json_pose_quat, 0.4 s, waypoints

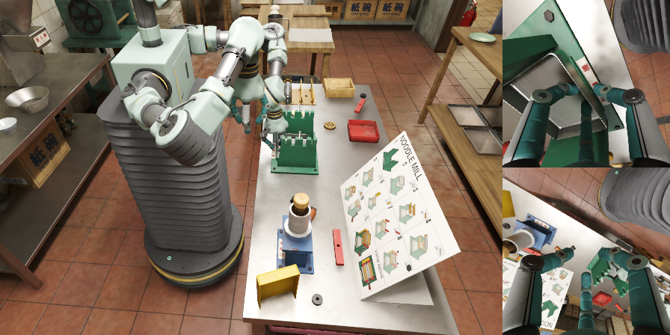R 363 -268 341, 0 0 -100, 0 100 0, 44, tips 0 -30 147, 26 15 147, -26 15 147. L 448 0 36, 11 -1 -99, -99 -1 -11, 26, tips 0 21 146, 18 -11 146, -18 -10 146. Base. Camera 448 -985 853, -8 72 -69, 100 9 -3
{"right": {"position": [0.363, -0.268, 0.341], "rotation": [0.001, 0.000, -1.000, -0.001], "gripper": 0.044, "thumb": [0.000, -0.030, 0.147], "index": [0.026, 0.015, 0.147], "middle": [-0.026, 0.015, 0.147]}, "left": {"position": [0.448, 0.000, 0.036], "rotation": [0.036, -0.709, 0.704, -0.040], "gripper": 0.026, "thumb": [0.000, 0.021, 0.146], "index": [0.018, -0.011, 0.146], "middle": [-0.018, -0.010, 0.146]}, "base": [0.000, 0.000, 0.000]}

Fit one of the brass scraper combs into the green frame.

{"left": {"position": [0.448, 0.000, 0.083], "gripper": 0.034, "thumb": [0.000, 0.025, 0.146], "index": [0.022, -0.013, 0.146], "middle": [-0.022, -0.012, 0.146]}}
